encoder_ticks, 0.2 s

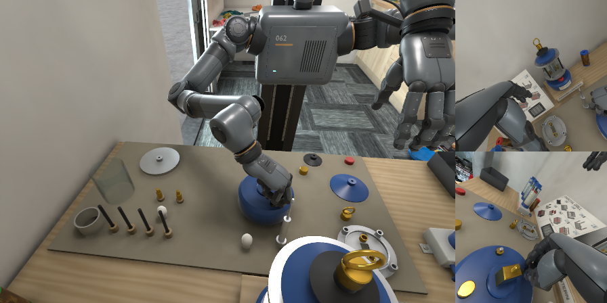R joints 37 44 -30 105 70 -70 -16, 594 -96 98, 4 6 -100, 46 88 7, 7, tips 16 36 123, 25 59 125, 6 59 124, -14 43 57. L joints 94 60 -60 89 -104 85 -130, 601 80 339, 0 0 -100, -100 0 0, 96, tips 17 13 122, 29 -106 123, 6 -107 125, -18 -107 121. Torso joints 651. Base. Camera 952 -176 562, -75 -7 -66, -8 100 -2
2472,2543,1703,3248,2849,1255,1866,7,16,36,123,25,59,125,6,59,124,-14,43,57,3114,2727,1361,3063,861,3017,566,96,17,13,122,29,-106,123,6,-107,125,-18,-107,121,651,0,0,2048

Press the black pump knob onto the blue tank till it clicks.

2472,2543,1702,3247,2848,1256,1865,0,26,79,95,23,33,111,6,35,109,-13,42,56,3114,2727,1361,3063,861,3017,566,96,17,13,122,29,-106,123,6,-107,125,-18,-107,121,651,0,0,2048
